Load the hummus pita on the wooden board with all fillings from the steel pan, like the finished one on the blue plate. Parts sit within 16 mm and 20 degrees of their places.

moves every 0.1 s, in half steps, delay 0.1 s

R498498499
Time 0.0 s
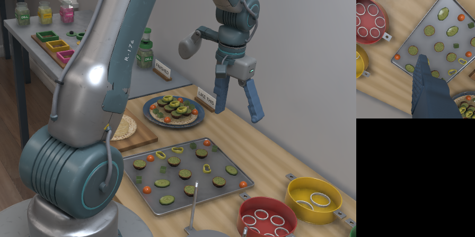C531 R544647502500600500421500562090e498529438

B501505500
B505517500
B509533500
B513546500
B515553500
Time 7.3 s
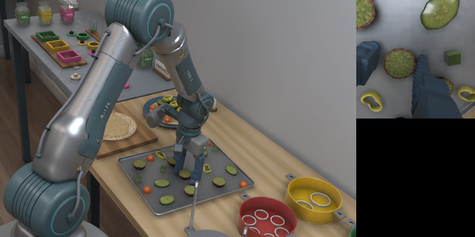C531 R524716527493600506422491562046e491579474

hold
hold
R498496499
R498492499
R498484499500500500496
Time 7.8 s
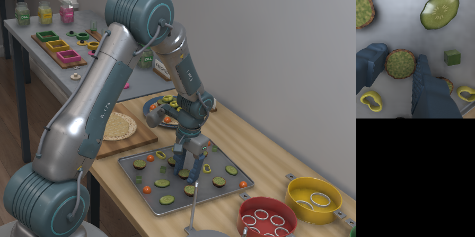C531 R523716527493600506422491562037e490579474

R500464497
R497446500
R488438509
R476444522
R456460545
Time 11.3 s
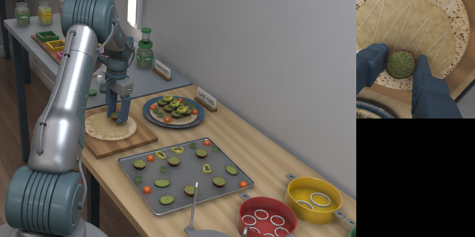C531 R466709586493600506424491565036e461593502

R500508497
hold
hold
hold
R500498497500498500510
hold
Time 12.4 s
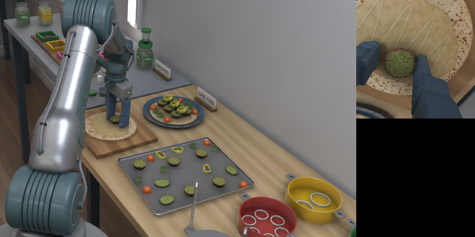C531 R466709586493600505424491564046e461594502

R500456500
R508446496
R520450487
R541466478
R566478469
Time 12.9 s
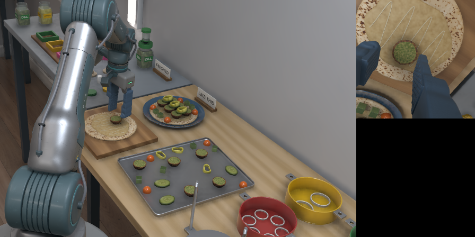C531 R470699584493600506424491564046e463589497

R587488460
R595492456
R596494455
R596498455
R598498456
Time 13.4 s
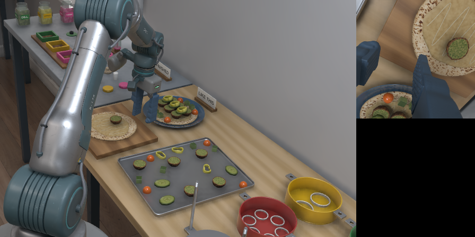C531 R493698574493600506424491564046e473585491

R596498455
R596496455
R596496455
R598504456
R596514455
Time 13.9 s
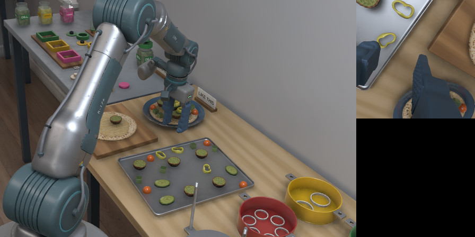C531 R518698563493600506424491564046e485585486

R590528457
R578540463501502498500
R559542471
R539536482
R520522490
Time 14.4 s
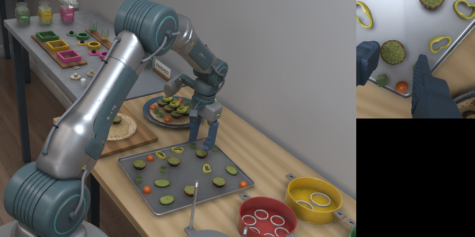C531 R536707555493600506424491564046e495590486

hold
hold
R498496499
hold
hold
hold
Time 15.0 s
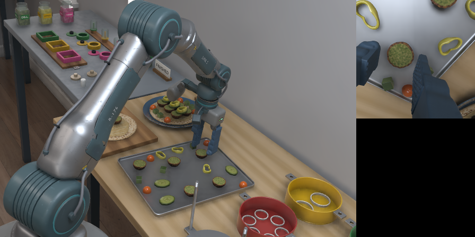C531 R537709555493600506424491564046e496590486

hold
R498498499
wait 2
R497508500
R496518499
R497526498
R500524497
R501520498
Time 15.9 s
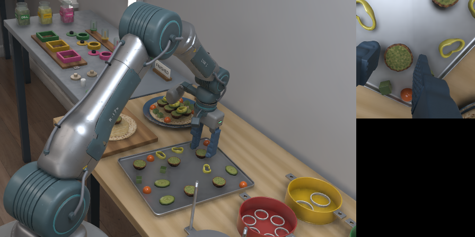C531 R536713555493600506424491564046e497593488

R501512498
R501506496
hold
hold
hold
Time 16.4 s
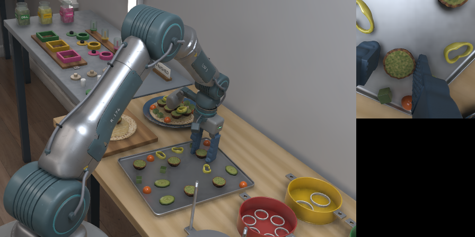C531 R537716555493600506424491564046e497594488

R498496499500500500488
hold
hold
hold
hold
hold
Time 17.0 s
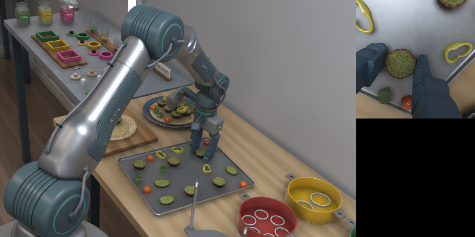C531 R537716555493600506424491564037e497594488

R498496499500500500496
R498492499
R498484499
R500464497
R498444499
